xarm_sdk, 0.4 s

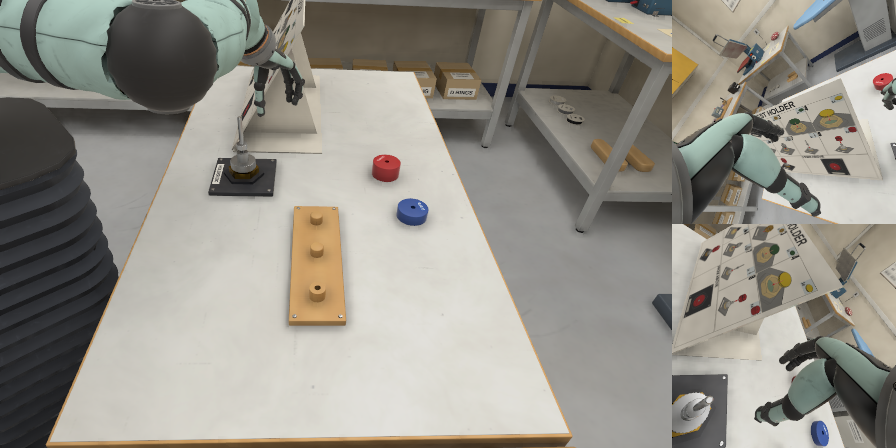R 468 -277 158, -1 0 -100, 99 12 -1, 61, tips 13 3 105, 20 77 106, 5 76 106. L 461 -83 332, 0 0 -100, -100 0 0, 81, tips 13 10 103, 18 -89 104, 3 -90 105. Base. Camera 19 -908 525, 54 55 -64, 74 -67 5
right.set_servo_cartesian([467.7, -277.4, 157.9, -179.6, -0.1, 97.0])
right.set_gripper_position(641)
right.move_thumb(12.7, 3.0, 104.9)
right.move_index(19.9, 76.7, 106.1)
right.move_middle(5.0, 76.1, 105.7)
left.set_servo_cartesian([460.6, -82.6, 332.3, 179.9, 0.1, -90.0])
left.set_gripper_position(850)
left.move_thumb(12.7, 10.3, 103.3)
left.move_index(17.8, -89.0, 104.3)
left.move_middle(3.4, -89.5, 105.3)
base.move(0.0, 0.0, 0.0)

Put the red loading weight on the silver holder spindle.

right.set_servo_cartesian([544.7, -331.6, 152.7, -180.0, -0.1, 94.5])
right.set_gripper_position(711)
right.move_thumb(12.8, -0.3, 104.7)
right.move_index(19.9, 79.4, 105.1)
right.move_middle(5.0, 79.4, 104.8)
left.set_servo_cartesian([460.6, -82.6, 332.4, 179.9, 0.1, -90.0])
